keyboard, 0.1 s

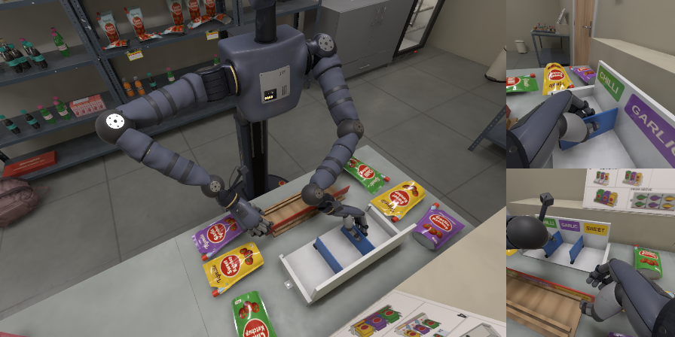R 7 734 417, 51 82 28, 48 1 -88, 35, tips 15 22 124, 21 72 126, 4 72 125, -13 72 122, -28 74 109. L 319 774 362, 30 73 -62, -92 5 -39, 0, tips 18 -42 124, 23 -56 126, 3 -52 125, -12 -49 121, -27 -51 110. Base. Camera 1658, -4 75 66, 100 5 0

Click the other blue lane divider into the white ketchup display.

R> x1 L> r6
